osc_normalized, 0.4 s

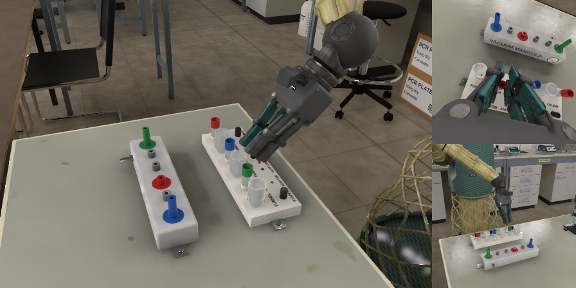R 707 171 116, 64 15 -76, 23 -97 1, 12. Camera 843 707 497, -9 -82 -57, -99 11 1

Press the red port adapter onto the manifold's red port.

[0.535, 0.016, 0.115, 0.000, 0.000, 0.000, 1.00]
